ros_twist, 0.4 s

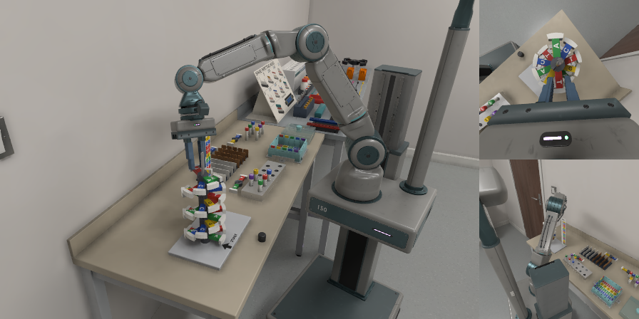R 518 -299 1046, 21 29 -94, 93 -35 10, 22. Base. Camera 1112 293 1491, -71 -54 -46, -61 79 2

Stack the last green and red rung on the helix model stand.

twist: {linear: {x: -0.063, y: 0.017, z: 0.060}, angular: {x: -0.02, y: 0.01, z: -0.23}}
gripper: {position: 0.022}
cmd_vel: {linear: {x: 0.000, y: 0.000}, angular: {z: 0.000}}
